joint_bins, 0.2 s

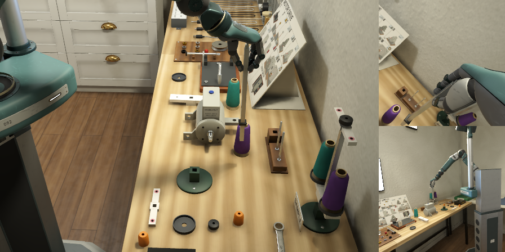R joints -45 27 104 4 4, 485 453 335, 6 13 -99, 74 66 13, 6, tips 15 36 125, 24 57 125, 6 57 125. Torso joints 762. Base. Camera 917 -400 848, -46 65 -60, 81 58 0

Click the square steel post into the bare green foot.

132 111 160 113 124 0 128 128 128 128 128 128 128 128 128 128 128 128 128
